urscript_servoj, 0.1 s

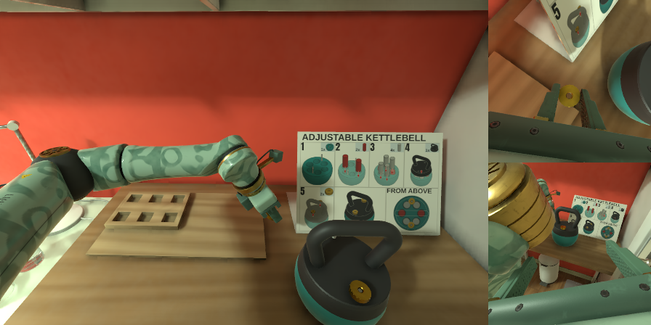R joints -42 -2 111 138 -63 121 -115, 107 -346 282, 80 57 -19, 59 -72 35, 110. L joints 97 41 -87 104 -124 74 -1, 576 109 120, 35 -35 -87, -71 -70 0, 31. Torso joints 245. Base. Head 22 31. Camera 190 34 503, 79 32 -52, 37 -93 0
servoj([-0.7339, -0.0333, 1.9445, 2.4078, -1.1005, 2.1063, -1.9998]) # right
rq_move(0) # right
servoj([1.6862, 0.7184, -1.5215, 1.8194, -2.1695, 1.2829, -0.0134]) # left
rq_move(183) # left
set_torso([0.245])
set_base([0.000, 0.000, 0.0000])
set_head([0.3813, 0.5444])

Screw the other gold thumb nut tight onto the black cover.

servoj([1.6927, 0.6942, -1.5060, 1.7657, -2.0473, 1.2638, -0.2286]) # left
rq_move(220) # left
set_base([0.000, 0.000, 0.0001])
